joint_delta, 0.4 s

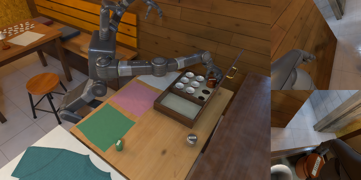R joints 101 8 -90 28 -109 59 -160, 780 -175 82, 1 -15 -99, 100 4 0, 58, tips 15 9 125, 23 82 126, 6 82 125, -10 43 56, -22 42 51. L joints 148 67 -91 108 98 -98 42, 420 320 350, 0 0 -100, -100 0 0, 96, tips 15 12 123, 21 -106 124, 4 -106 125, -13 -107 122, -28 -104 102. Torso joints 188. Base. Camera 210 -1150 899, 2 75 -67, 100 -5 -2

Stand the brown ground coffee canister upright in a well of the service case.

R485503495504495486508485t500511499i500496500m500494499r500500500l500500500 B500500500
